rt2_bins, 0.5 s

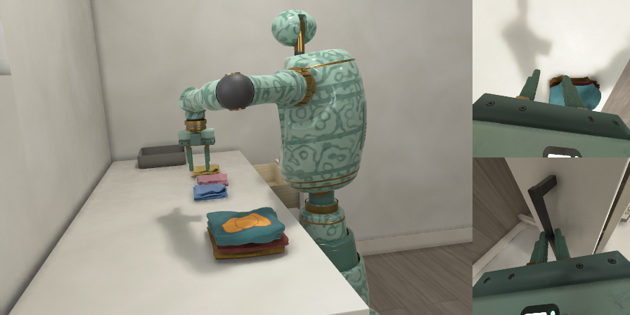R 148 -498 703, 80 -6 -60, 60 24 77, 14. L 369 316 980, 0 0 -100, -97 -23 0, 41. Base. Camera -66 1510 1282, 25 -94 -22, -97 -24 -6

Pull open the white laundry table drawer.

0 121 125 128 128 128 128 240 128 128 128 128 128 128 160 128 128 128
